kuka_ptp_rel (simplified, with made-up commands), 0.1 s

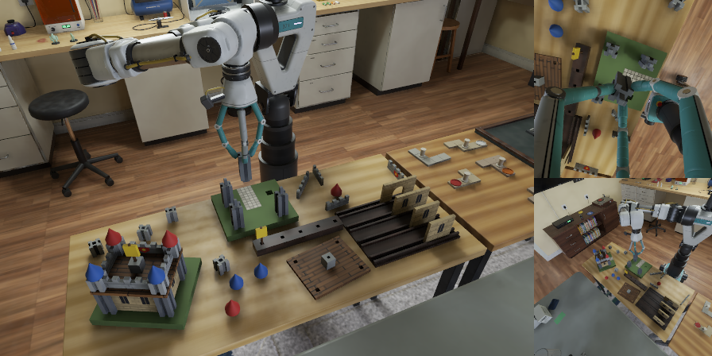R joints 112 79 -91 116 -81 103 59, 392 -344 205, 1 -1 -100, -93 36 -1, 26, tips 0 -18 198, 19 9 199, -17 9 199. Torso joints 276. Base. Camera 1082 -665 720, -69 38 -61, 51 86 -4

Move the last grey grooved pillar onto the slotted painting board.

PTP_REL {A1 -1.09, A2 -1.35, A3 -0.03, A4 2.22, A5 -0.14, A6 -1.33, A7 1.54}
GRIP(11.2)
